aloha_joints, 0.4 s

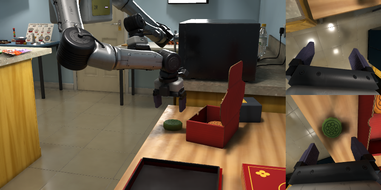R joints 34 49 -60 102 -121 73 -29, 451 -257 101, 5 17 -98, 96 -27 0, 88. L joints 45 26 -87 141 31 -99 -100, 265 22 221, 26 -24 -93, -40 -91 12, 94. Torso joints 565. Base. Camera 643 -1366 453, -25 93 -27, 97 26 0
[0.792, 0.462, -1.527, 2.466, 0.536, -1.722, -1.739, 1.00, 0.602, 0.854, -1.046, 1.786, -2.113, 1.282, -0.509, 0.93, 0.565, 0.000, 0.000, 0.000]

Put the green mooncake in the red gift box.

[0.792, 0.461, -1.527, 2.465, 0.535, -1.722, -1.739, 1.00, 0.571, 0.718, -1.096, 1.602, -2.196, 1.191, -0.541, 0.90, 0.565, 0.000, 0.000, 0.000]
